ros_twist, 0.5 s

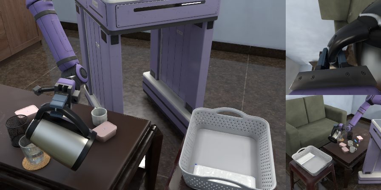R 680 -577 723, 87 -49 -6, -13 -12 -98, 24. Camera 1428 -634 1213, -77 36 -53, 42 91 0

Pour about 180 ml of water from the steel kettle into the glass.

twist: {linear: {x: -0.023, y: -0.031, z: 0.021}, angular: {x: 0.20, y: -0.14, z: 0.00}}
gripper: {position: 0.000}
